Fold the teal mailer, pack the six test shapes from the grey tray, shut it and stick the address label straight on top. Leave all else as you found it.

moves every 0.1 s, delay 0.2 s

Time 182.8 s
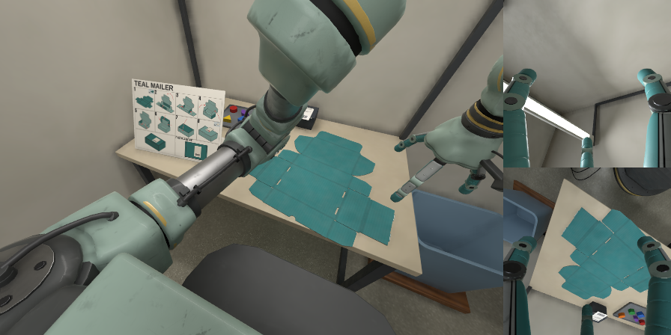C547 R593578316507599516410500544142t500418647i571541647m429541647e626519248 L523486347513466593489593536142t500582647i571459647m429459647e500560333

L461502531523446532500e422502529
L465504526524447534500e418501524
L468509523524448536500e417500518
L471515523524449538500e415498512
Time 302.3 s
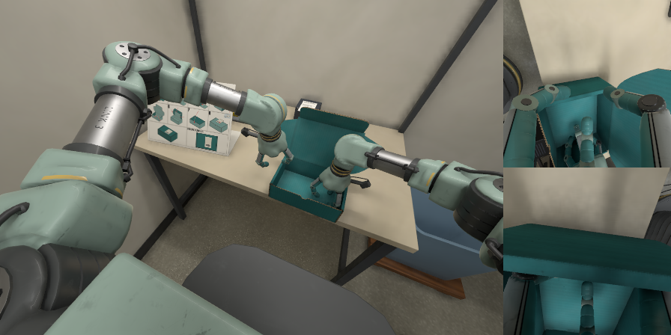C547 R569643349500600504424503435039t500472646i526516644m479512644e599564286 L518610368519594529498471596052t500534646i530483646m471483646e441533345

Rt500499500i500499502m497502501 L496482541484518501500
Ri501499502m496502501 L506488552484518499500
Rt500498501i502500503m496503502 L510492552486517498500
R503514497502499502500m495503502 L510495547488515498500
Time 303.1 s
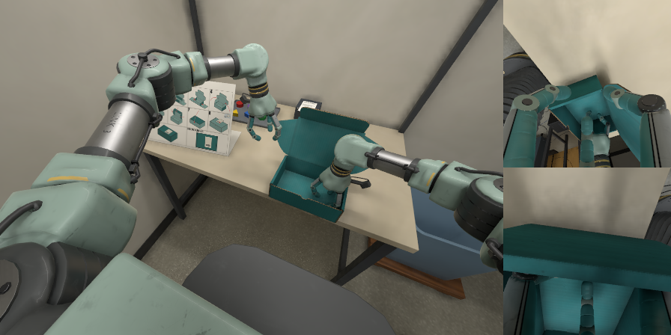C547 R569643349500600504424503435040t500472646i526516644m478513645e599564286 L517602391523597491533501594052t500534646i530483647m471483646e454541347

Rt500497501
Ri503500503
hold
hold
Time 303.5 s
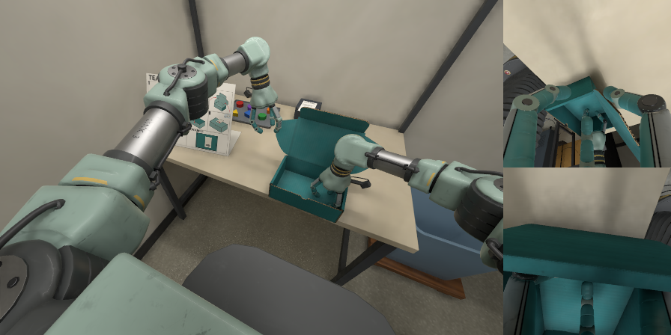C547 R569643349500600504424503435040t500472646i526516644m478513645e599564286 L519601398524596486538504593052t500534646i530483647m471483646e467544347

hold
L507514498
L515528496e513523499
L525534489500501500500
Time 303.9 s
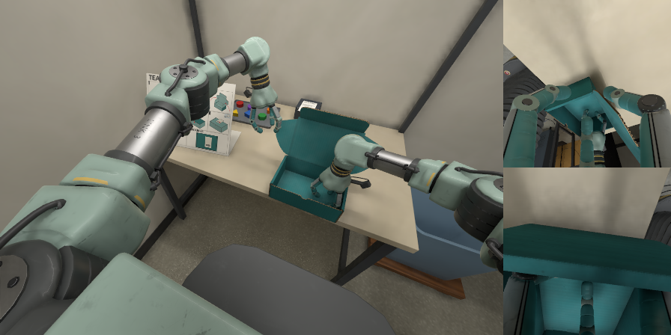C547 R569643349500600504424503435040t500472646i526516644m478513645e599564286 L519602398524596486537504593052t500534646i530483647m471483646e468544347

L529529483500500500500
L520516479501494499500
L506505477503488498500
L493499475504485496500
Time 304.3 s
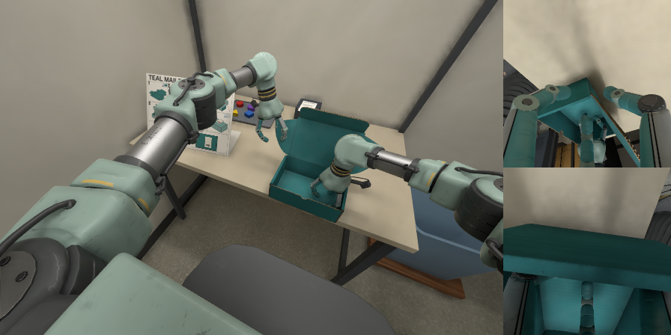C547 R569643349500600504424503435040t500472645i526516644m478513645e599564286 L527612394524596486537504593052t500534646i530483647m471483646e469551346

L488496472505486494500
L490498470506487493500e442493498
L493499470506487492500e450492496
L498501472506485492500
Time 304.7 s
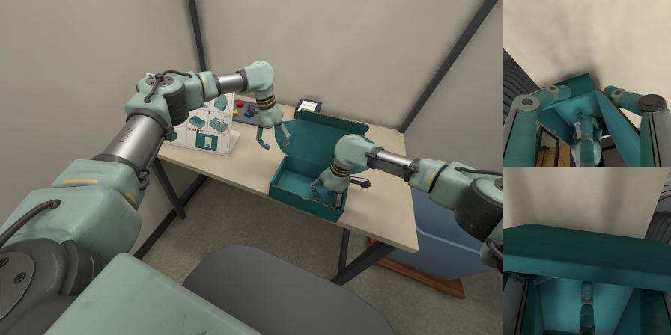C547 R569643349500600504424503435040t500472645i526516644m478513645e600564286 L524611386530595497521497598053t500535647i530483647m471483646e449549348

L503500474504483492500t500497500
L508499477502482492500
L512498479501481492500t500495499
L516497482500480493500
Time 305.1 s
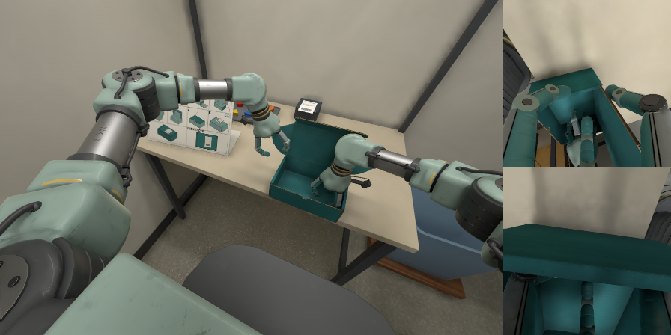C547 R569643349500600504424503435041t500472645i526516644m478513645e600564286 L524611378538592509502490599054t500537647i530483647m471483646e438546346

L519495484499480493500t500495499
L521494488498480493500t500495499
L523494490497481493500
L527493494497482493500t500496499
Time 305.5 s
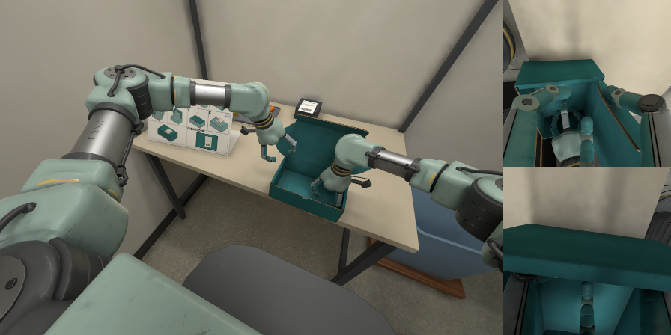C547 R569643349500600504424503435041t500472645i526516644m478513645e600564286 L529610373543589517479491597052t500534647i530483647m471483646e437544346

L531493496498482493500
L535494500500484493500
L537497504502485493500
L537501508504488494500
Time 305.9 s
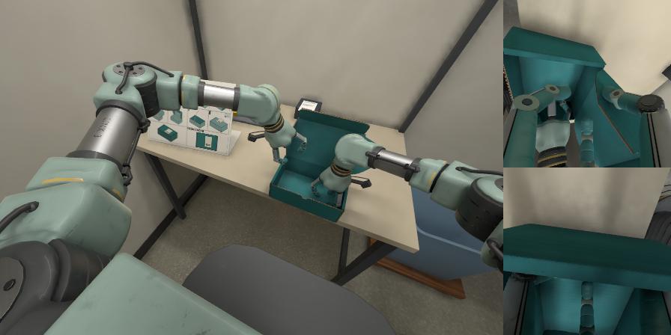C547 R569643349500600504424503435041t500471645i526516644m478513645e600564286 L537608372545586524459496591051t500533646i530483647m471483646e443543347

L536505510505489494500t500499500
L533510513505491494500
L530513514505493494500
L521511512t500500499
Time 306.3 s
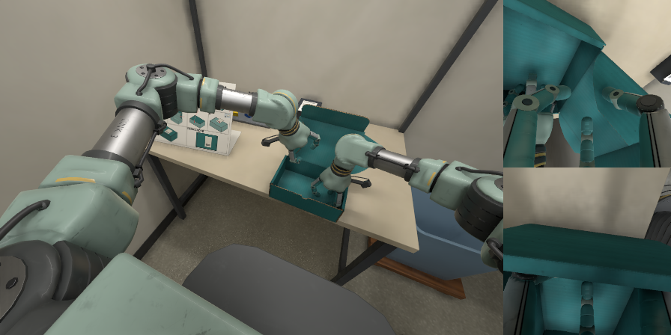C547 R569643349500600504424503435040t500471645i526516644m478513645e600564286 L549609375547581534447496585051t500532646i530483647m471483646e453545348

L512507507502498498500t500501500
hold
L500500500t500502501
L488494493498503503500
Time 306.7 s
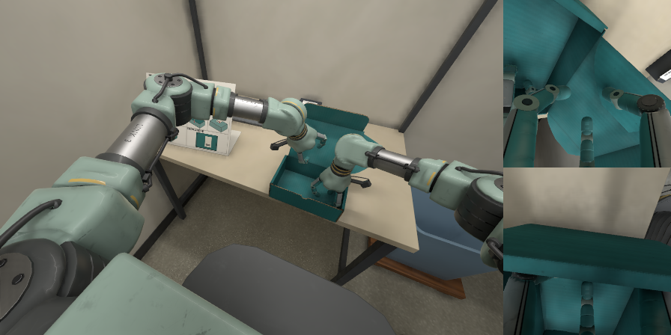C547 R569643349500600504424503435040t500471645i526516644m478513645e599564286 L554611378549578538443495582051t500532646i530483647m471483646e457549348

L474487486496507505500t500502501
L459486483494512508500
L452489482494516509500t500502501
L457492482494515512500t500502500e470480496
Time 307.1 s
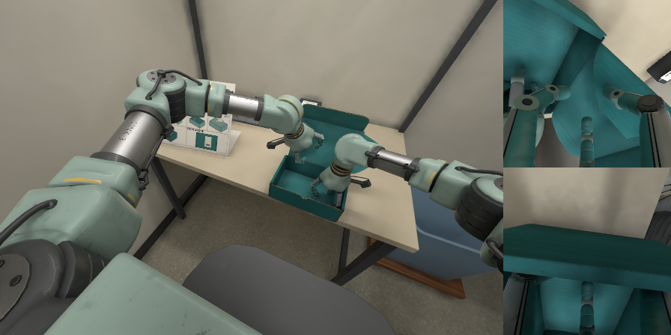C547 R569643349500600504424503435041t500471645i526516644m478513645e599564286 L547609375548581533448495586052t500533647i530483647m471483646e451545348

L467492480494511514500t500501500
L478490478495508517500t500499500
L484491476495506518500t500499500
L489494476495506517500
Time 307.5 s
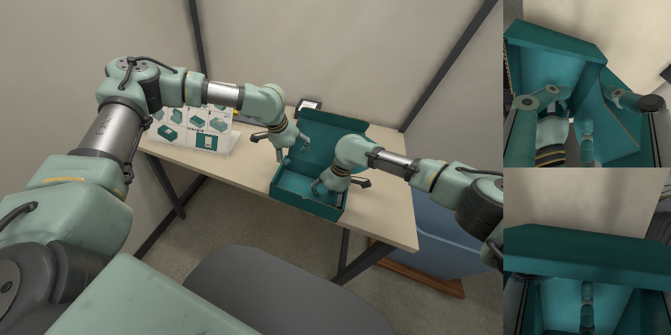C547 R569643349500600504424503435041t500471645i526516644m478513645e600564286 L534607369539589522461494592053t500535647i530483647m471483646e444539347

L493497478496505514500
L497499485497503510500
hold
L501500497
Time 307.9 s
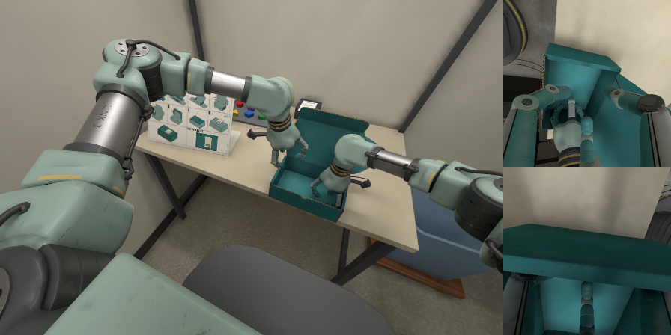C547 R569643349500600504424503435041t500471645i526516644m478513645e599564286 L530605362525595516468492594052t500534647i530483647m471483646e448532346

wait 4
L502500499
hold
hold
hold
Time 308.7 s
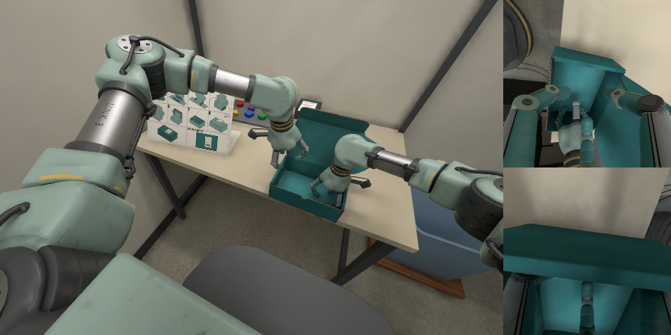C547 R569643349500600504424503435041t500471645i526516644m478513645e599564286 L530606361523596516468492595052t500534647i530483647m471483646e449532346

R504503497
R503490496t500497501m495503502
R498469496t500496501m494504502
R490448496t500496500i504501502m495503501
R482431496e502454503
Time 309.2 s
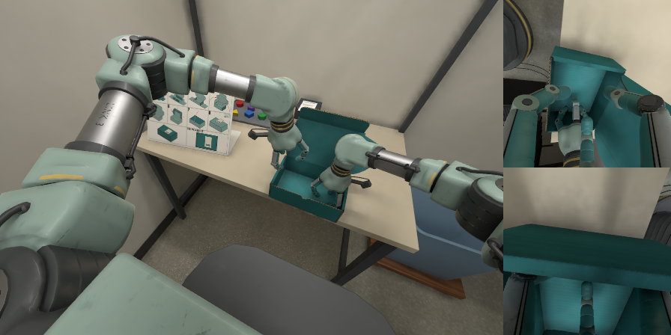C547 R569642348500600504424503435045t500469646i527516645m475515646e601562284 L530606360523596515468493595052t500534647i530483647m471483646e449532345

R482430492 L501499496500501500500t500499500i499500500
R496441479500498501500 L510511491499504503500t500495499i495503499m504502500
R513455464500496503500 L522524487498507506500t500498500i498501500m501501501
R529466451501494505500 L533534490497511509500t500496499i496503499m504502499
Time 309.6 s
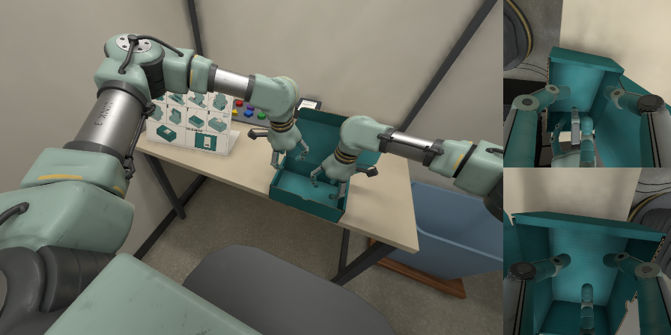C547 R564622346499600506425503434051t500466646i529517646m471517647e602547284 L530606360523596515469493595052t500534647i529483647m471483646e449532345

R536470447502493506500 L537538497496513511500t500501500i501500500m499500500
R540472453502492507500 L530541503495515512500m499500500
R542473466502491507500 L519545505494515512500
R545479493502490507500 L509549504495512509500
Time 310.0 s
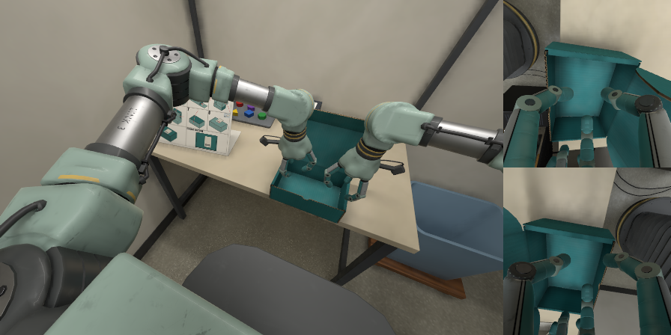C547 R572610332493599508429501430051t500466646i529517646m471517647e618541269 L539617357515598509481494598046t500531646i527485646m473485646e465539345

R546484520502490507500 L503550503497508505500e525537497
R547490540502490507500e495512509 L500544501e516532498
R547492548503491507500e486512520 L499536501
R546492548503491506500e479510526 L499527500
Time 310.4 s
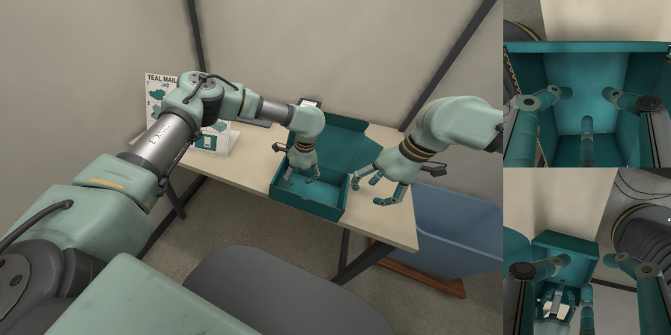C547 R586603331484598509437497422051t500466646i529517646m471517647e624543262 L543632359505600502494498600048t500532646i528485646m472484646e474551345

R544493545504492505500 L499523499
R536494537503494504500 L498521499
R527495528 L498518498
R516497517 L498516499i501499502
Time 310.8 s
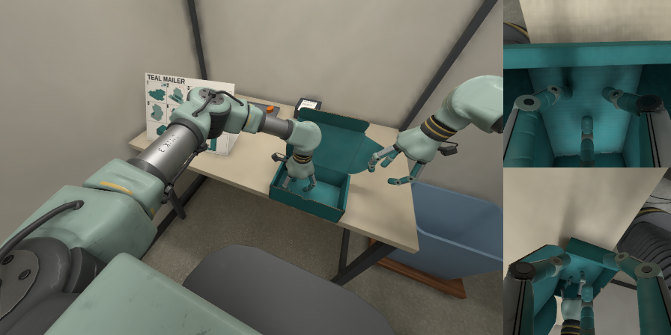C547 R601602346476597510445495416051t500466646i529517646m471517647e617546270 L543642359505600502495498600047t500532646i527485645m472484646e475557344

L499516499
Lt500498499i500499502m503501499
Lt500494499i496502501m507504498
Lt500492498i492504500m511506497
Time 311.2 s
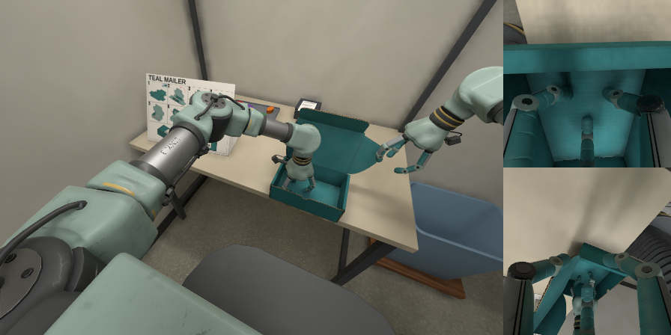C547 R608601352474596511447495415051t500466646i529517646m471517647e613547277 L544643360505600503495497600047t500532646i527485644m472484646e477558345

Lt500490497i489506499m513507496
Lt500491498i490506500m508504498
Lt500496500i493505501m501501500
R500500501 Lt500501502i500501503m496498502
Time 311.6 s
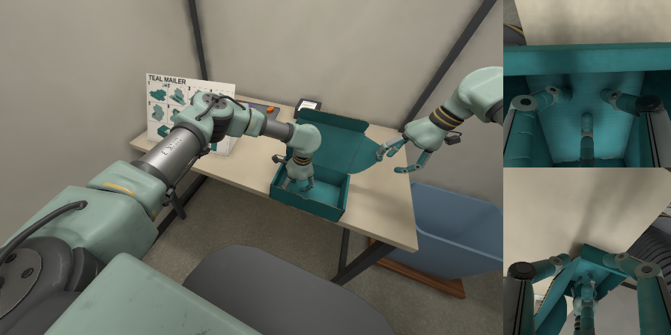C547 R608601353475596511447496415051t500466646i529517646m471517647e613547277 L543643360504600503495497600032t500525644i523486642m483490643e477558345

Lt500504503i505499504m493497503
Lt500505503i506498504m492496503
Lt500506503i507497504m492495503
Lt500506503i508496504m492495503
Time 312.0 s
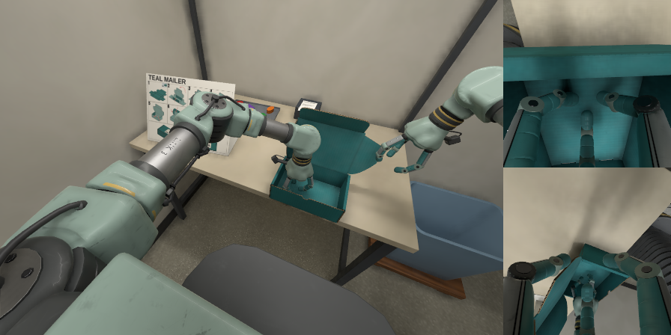C547 R608601353475596511447496415051t500466646i529517646m471517647e613547277 L543644361505600504494496600027t500524643i517489642m483490643e477558345

Lt500507503m492495503
hold
R498508502500499500500 Li509496504m492495503
R494522507 Lt500507503i509495505
R485531512500498500500
R474531514500498500500
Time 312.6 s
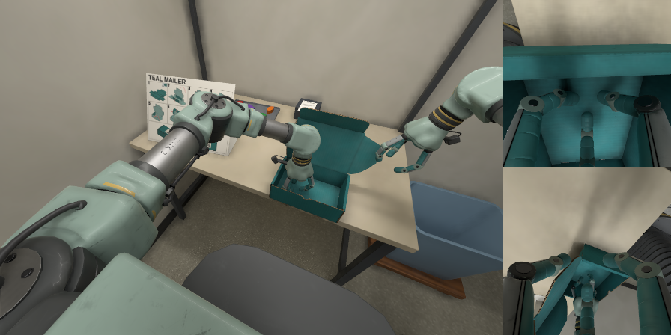C547 R607602353475596511447496415051t500466646i529517646m471517647e612549278 L543644361506600504494496600029t500524643i518490642m481489643e477558345

R470522508501501500500 Lm493496503
R475510496502509499500
R483501483504514499500
R487497474507515499500e541493461
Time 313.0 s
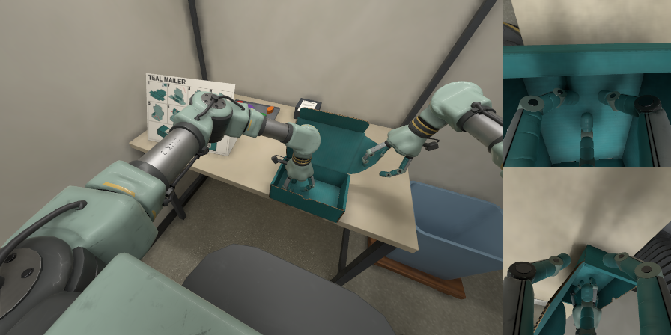C547 R600611357475596511448496415051t500466646i529517646m471517647e610553279 L544643360506600504494496600031t500525644i519490642m480488643e477558344

R486497472509513500500
R483499474510513500500 Lt500506503
R481500478510514501500t500501500
R479501483509517501500t500502500
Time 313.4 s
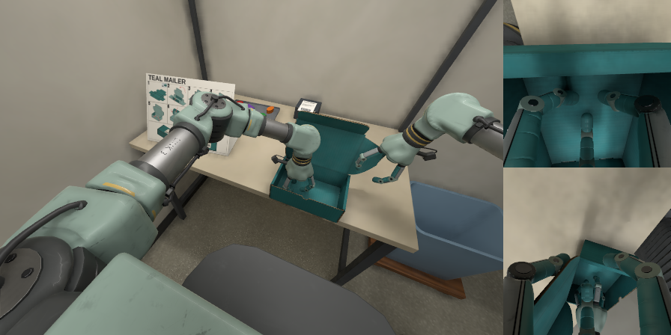C547 R595611350479595522435503424052t500465646i529517646m471517647e622551267 L543643361506600504494496600031t500525644i519490642m479488643e476558345

R478500489508518502500t500503500
R477499494507519503500t500504500
R477497499506520505500t500505500
R477496503505520506500t500506499
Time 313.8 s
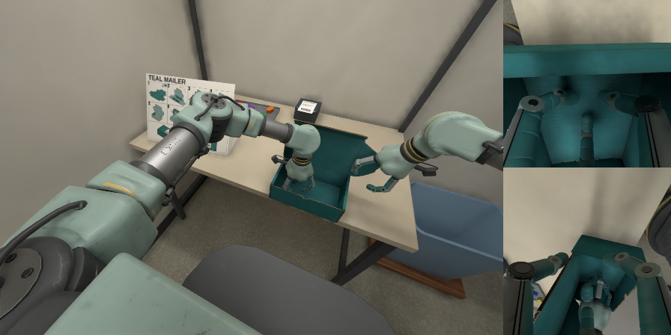C547 R589611345484592536422510439053t500463647i529517646m471517647e627551260 L543643361506600504494496600031t500525644i519490642m479488643e476558345

R477495507504520506500
R478494510504519506500t500505499
R478493515504519506500t500504499
R478493520505518506500
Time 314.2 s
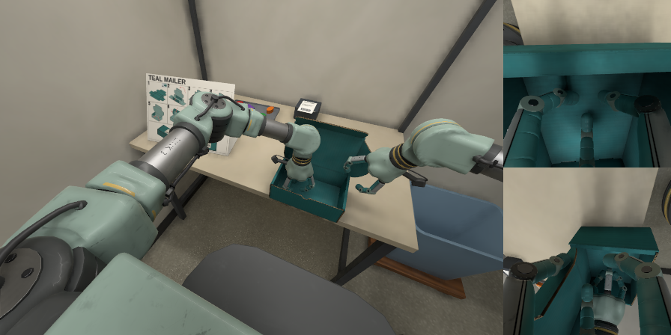C547 R582610346488589544409508459051t500466647i529517646m471517647e626550262 L543643361506600504494496600031t500525644i519490642m479488643e476558345

R478494525505517505500
R480495530506515503500
R483499532507513502500t500502499
R485503534508511500500
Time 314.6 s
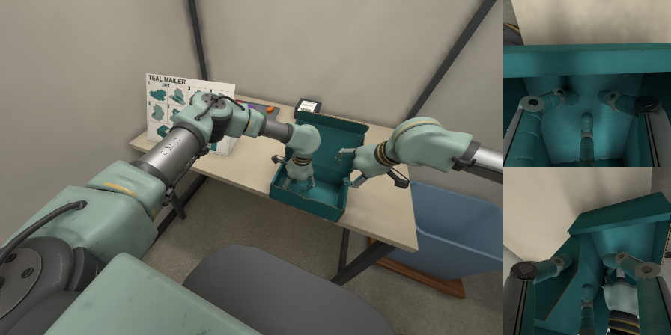C547 R576608353492586551402504478050t500467647i529517646m471517647e621549268 L544643361506600504494496600031t500525644i519490642m479488643e477558345

R489508534508510500500t500501499
R492511534508508500500
R496512528506506500500
Rt500500501
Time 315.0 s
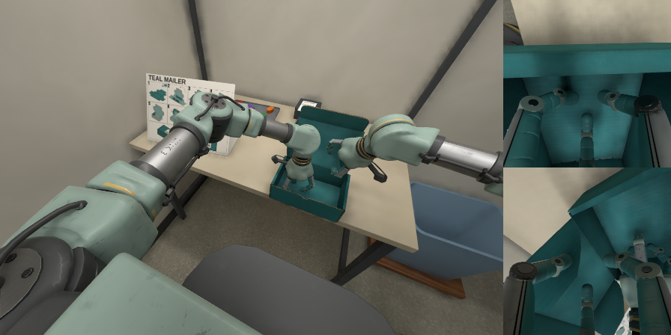C547 R572609364499581558400504492050t500467646i529517646m471517647e614553275 L544643361506600504494496600031t500525644i519490642m479488643e477558345

hold
R500501502t500499501
R501497492498498500500t500499500
R503490476495495500500t500498500
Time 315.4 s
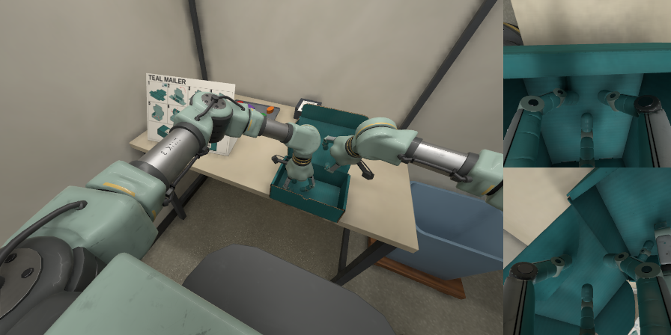C547 R571612369501579562400505496050t500468646i529517646m471517647e612555277 L544643361506600504494496600031t500525644i519490642m479488644e477558345

R509486461492490500500
R516488452490486500500
R517491453488485499500t500498501e525480472 Le501511498
R510492459486487496500
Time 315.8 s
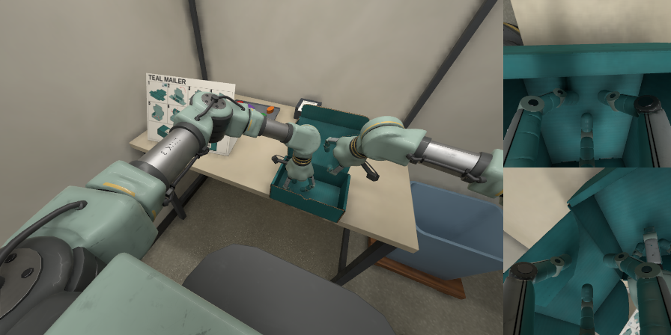C547 R572609361498582557401505489051t500467646i529517646m471517647e618551271 L544643360506600504494496600031t500525644i519490642m479488644e477558344

R501491466484490494500
R495491470483493493500t500501500
R491493474483494493500
R488496478485495494500
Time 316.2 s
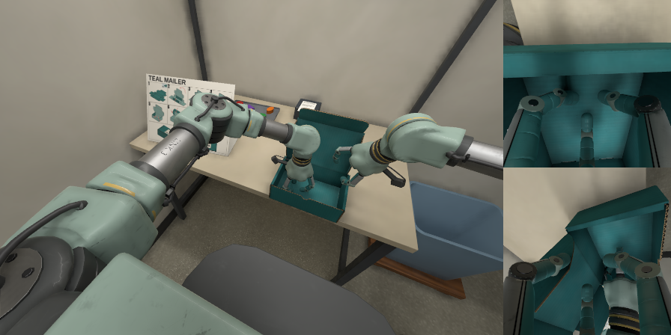C547 R575607348494590544403506475052t500465647i529517646m471517647e621544268 L544644361506600504494496600031t500525644i519490642m479488644e476558345

R489498485488496495500
R493500492
hold
R499500499
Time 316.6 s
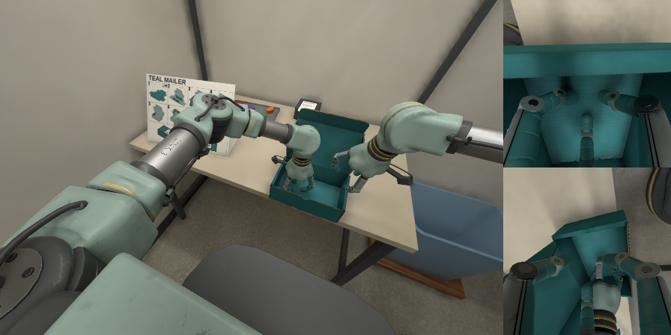C547 R572606341498596529405507469051t500466647i529517646m471517647e617538271 L544644361506600504494496600031t500525644i519490642m479488644e477558345

hold
hold
R516498489497497499500t500496500i504502500m496502500 L498493495t500507503i509494505m493496503
R532497478494494499500 L498472494t500509503i511493505m491495503
R546495468491492498500 L497452494t500511502i513492504m490494502
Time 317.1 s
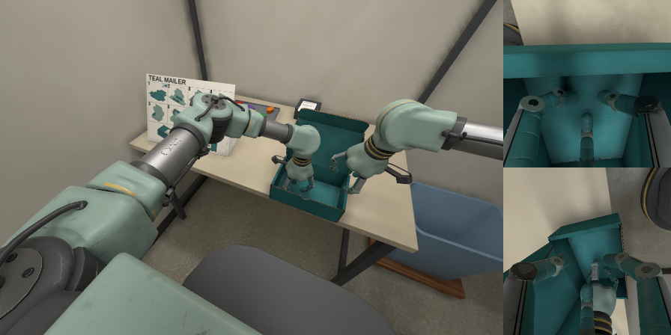C547 R571606340498596527405507468052t500466647i529517646m471517647e617538271 L544644361506600504494496600031t500525644i519490642m479488644e477558345

R549494463491491498500 L497436494500500500500t500507500i509495501m493496500e490456502
R549493461491491497500 L492435487m496498500
R549494461490491497500 L487439480t500502500
R549494463490491498500 L479446474
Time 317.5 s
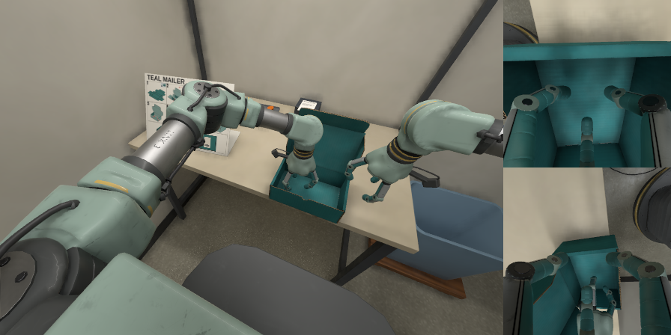C547 R584604329498598519409506460060t500462647i533519647m467519647e625536258 L542629358506600503495497600057t500537646i531482647m468482646e472545344

R549494465489491498500e516496472 L473451471499499500500
R549495465490491498500 L469453479499493501500
R546494466490491498500 L469451490498487502500
R533496474493494499500 L471449502497482503500
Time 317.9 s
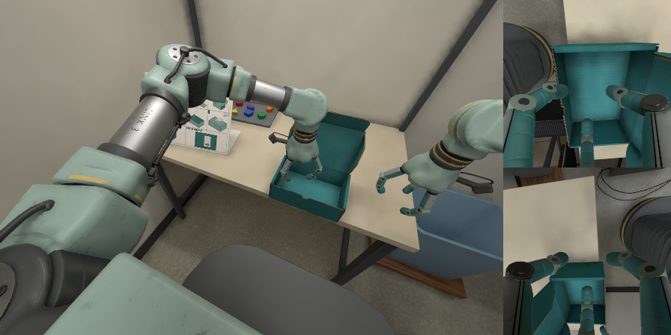C547 R601603317499600507413503450060t500462647i533519647m467519647e631535248 L536612350506600503494497600059t500538646i533481647m468481646e463531344

L473447509497480503500
L473447513497478503500
R500499499 L474450513498479503500
L480463509498485503500
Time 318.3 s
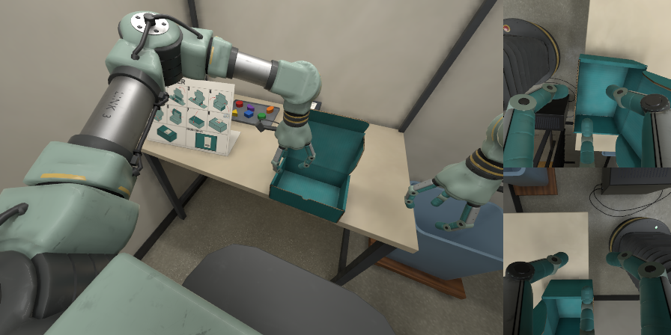C547 R611602309500600500417500444060t500462647i533519647m467519647e634536242 L527596351503600502475499597060t500538646i533481647m468481646e456519342

hold
L496492500499497501500
hold
hold
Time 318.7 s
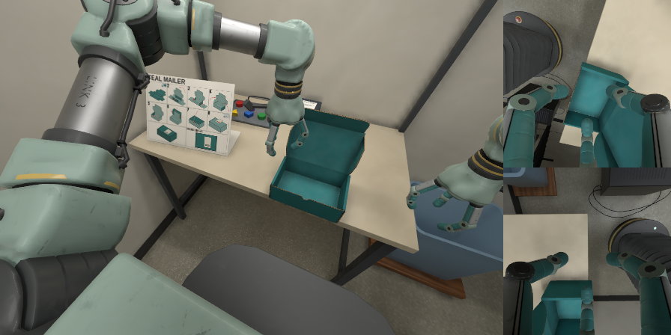C547 R612602309500600500417500444060t500462647i533519647m467519647e634536242 L521585354500600500460500592060t500538646i533481647m468481646e453513339

hold
hold
L498499499
R498498499 L497499499
R498497498 L496498499
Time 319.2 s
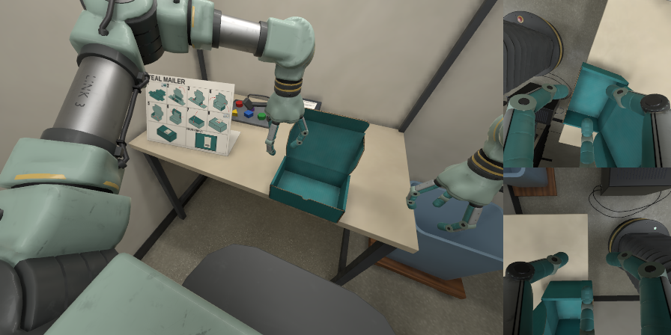C547 R612602309500600500417500444060t500462647i533519647m467519647e634536242 L521585354500600499459500591060t500538646i533481647m468481646e453513339

hold
hold
R499499499
hold
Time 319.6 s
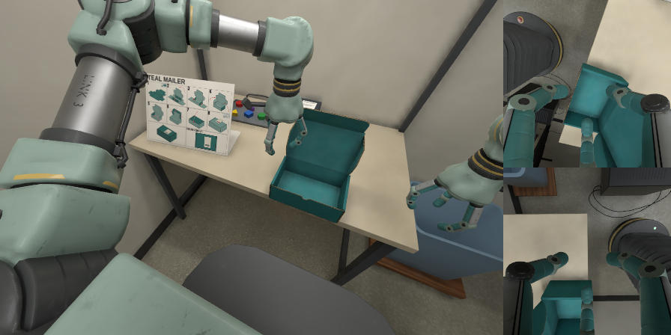C547 R611602309500600500417500444060t500462647i533519647m467519647e634535242 L520584354500600500459500591060t500538646i533481647m468481646e452513339

hold
R499497499 L499497499
R499490499e499493503 L499491499e503492500
R499481499e499484503 L499482499e503483500
R499471499e499475503 L499472499e503474500
R499465499e498470503 L499466499e503470500
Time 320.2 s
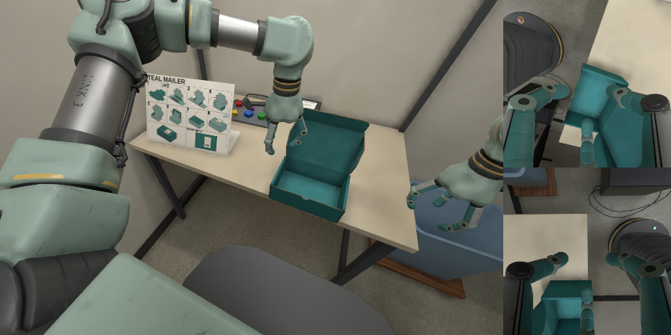C547 R611602309500600500417500444060t500462647i533519647m467519647e634534242 L520584354500600499459500591060t500538646i533481647m468481646e452511339

R499465499e498469503 L499465499e503470500
R499468499e498471503 L499468499e503472501
R499470500e499472504 L499470499e503473501
R499472500e499474504 L499473499e503475502
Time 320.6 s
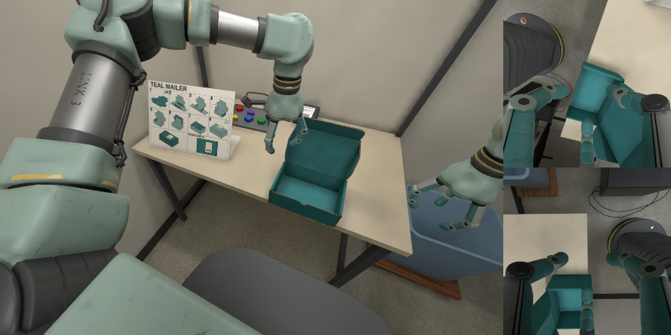C547 R611600309500600500417500444060t500462647i533519647m467519647e634533242 L520583354500600500459500591060t500538646i533481647m468481646e452510338

R499478500e499478504 L499479499e503479503
hold
hold
hold
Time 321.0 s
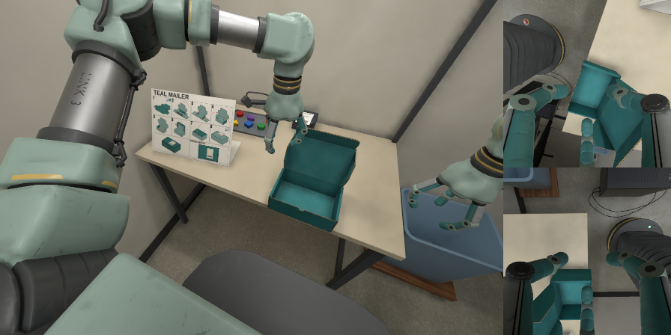C547 R611601309500600500417500444060t500462647i533519647m467519647e634534242 L520584354500600500459500591060t500538646i533481647m468481646e452511339

hold
hold
L499497499
hold
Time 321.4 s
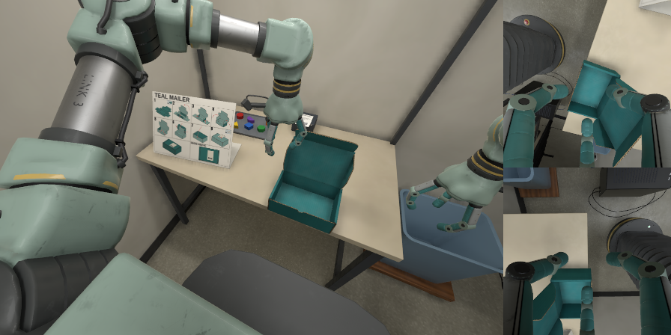C547 R611602309500600500417500444060t500462647i533519647m467519647e634535242 L520585354500600499459500591060t500538646i533481647m468481646e452512339

B500503497
B500509491
R498498499 B501517482
B502526473
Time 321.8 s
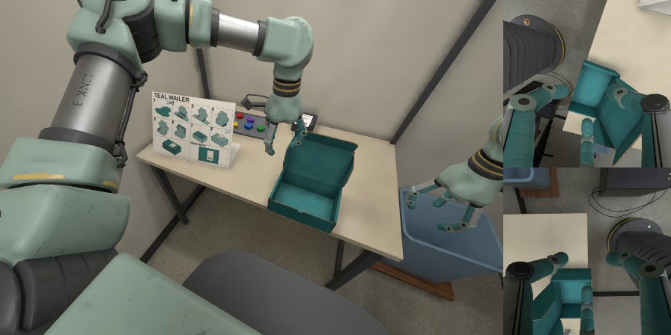C547 R611602309500600500417500444060t500462647i533519647m467519647e633535243 L520585354499600500459500591060t500538646i533481647m468481646e451512339

B502534464
B503542455
B504548448
B505554442
